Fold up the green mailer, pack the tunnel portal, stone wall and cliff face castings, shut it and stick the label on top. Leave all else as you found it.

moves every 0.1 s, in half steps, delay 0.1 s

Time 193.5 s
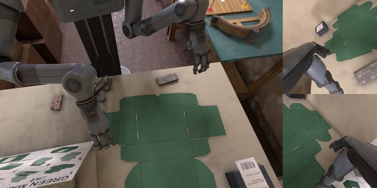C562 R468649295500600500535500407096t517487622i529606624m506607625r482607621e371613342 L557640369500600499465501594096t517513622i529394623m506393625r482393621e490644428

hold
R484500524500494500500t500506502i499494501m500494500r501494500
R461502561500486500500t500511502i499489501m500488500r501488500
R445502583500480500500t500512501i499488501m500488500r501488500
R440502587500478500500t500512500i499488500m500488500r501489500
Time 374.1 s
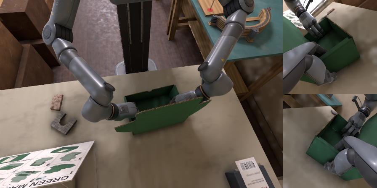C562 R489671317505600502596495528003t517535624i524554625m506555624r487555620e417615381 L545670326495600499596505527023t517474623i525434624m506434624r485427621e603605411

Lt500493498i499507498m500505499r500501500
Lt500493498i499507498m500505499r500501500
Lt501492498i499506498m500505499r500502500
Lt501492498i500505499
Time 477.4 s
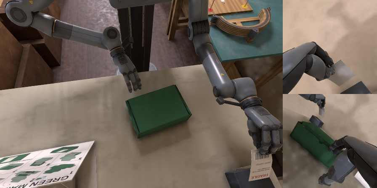C562 R492657353519591464546459421077t516500624i528593625m506593624r483593621e385599398 L595627273504551414493586551000t517460622i524447623m506448624r487451620e573633412

R490460487496462502500 L471470528527526512500
R493466484499464503500 L464466533530524513500t501494498i500505498
R495470478500464504500 L455458537532520512500
R499472472502464505500 L441452539532512508500
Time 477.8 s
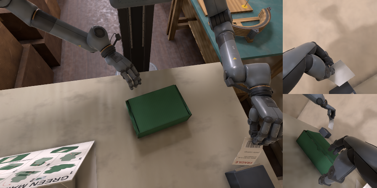C562 R490649350528591468567458439077t516500624i528593625m506593624r483593621e379580397 L588622280483567427497573568000t517460622i524447623m506448624r487451620e597624419

R501476467503464507500 L426448541532504503500
R500482461504464509500 L417454539526494500500
R499484457505464511500 L409460537520484496500
R496486451506466515500 L407470536512476493500
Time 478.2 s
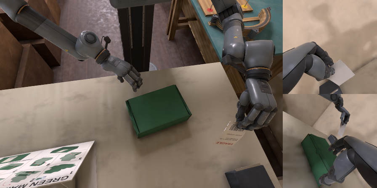C562 R489644344530593478583463459077t516500624i528593625m506593624r483593621e380571393 L573612289479580444496556583000t517460623i524447623m506448624r487451620e602620418

R494490450507468516500e527462447 L404478535504472489500
R488490448506470519500 L402490536496470486500
R483494446507470521500 L399500538492470486500
R481494443505470522500 L399510540487470486500
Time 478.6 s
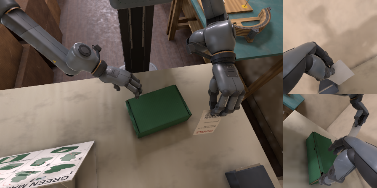C562 R488642333522597489595476480077t516500624i528593625m506593624r483593621e385564382 L552608298496584445483554583000t517460623i524447623m506448624r487451620e589628412

R481496443506470524500 L402522541484472483500e433520501
R483496442504472524500 L406536544479476483500e447516512
R487498440503472523500 L413546545475482483500e460518518
R491500439501472523500 L424556546470488482500e475518522
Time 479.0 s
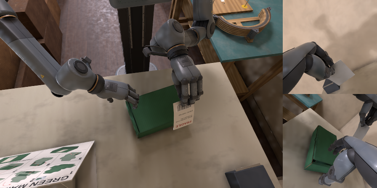C562 R483641321507600496600494502077t516500624i528593625m506593624r483593621e393562371 L532612307518575436474566570000t517460623i524447623m506448624r487451620e574633412

R495500439500472526500 L435562546469492483500e487512521
R499502448501476522500 L448570547469498483500e503508521
R502502460500482515500 L460572544469502485500e509504516
R502500480 L475558533475504489500
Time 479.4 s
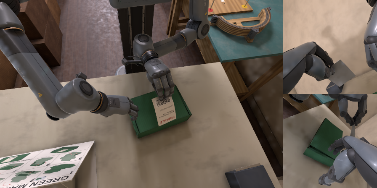C562 R481641308490599497597510522077t516500624i528593625m506593624r483593621e405563360 L517624317531555422479584551000t517460623i524447623m506448624r487451620e571636417

R502500495499498503500 L487538521484504494500
R500500500 L495518509494502496500
hold
hold
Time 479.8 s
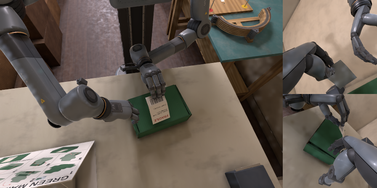C562 R481642305487599497595514526077t516500624i528593625m506593624r483593621e409564357 L514633322532542415485591539000t517460623i524447623m506448624r487451620e572636418

hold
L494512507
L490522511
L491528508
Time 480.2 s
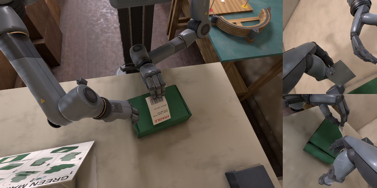C562 R481642305487599497596514526077t516500624i528593625m506593624r483593621e409564358 L513634322532542415485591540000t517460623i524447623m506448624r487451620e572636419

L495530504
L497530508503500501500
R504500500 L496528511505500502500
R523500503 L495526513511500504500
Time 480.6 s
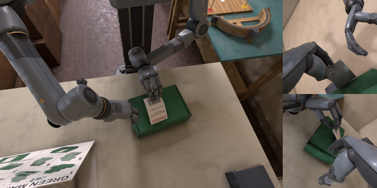C562 R481642305487599497596514526077t516500624i528593625m506593624r483593621e409564358 L512640324532543415485590540000t517460623i524447623m506448624r487451620e571637420

R548500505 L496524515513500505500
R575500511 L496522515516500506500
R589504518 L497524512520500506500
R579512522 L498522510521502508500
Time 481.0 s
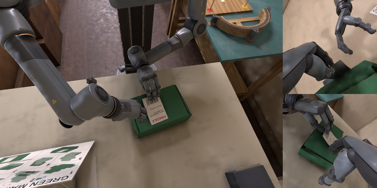C562 R490642306487599497596514526077t516500624i528593625m506593624r483593621e414564354 L511646327530552420482586548000t517460623i524447623m506448624r487451620e569638424

R560520522 L498520505521502508500
R536532517 L499510503513500505500
R516542511
R502544505 L500502500
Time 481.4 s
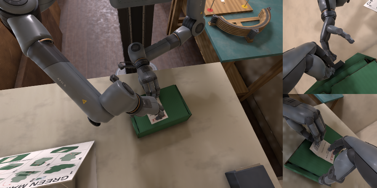C562 R504647311486599496595514526077t516500624i528593625m506593624r483593621e422568351 L510650329527564428478577560000t517461623i524447623m506448624r487450620e568639427

R499538503
R499526503
R498524501
hold
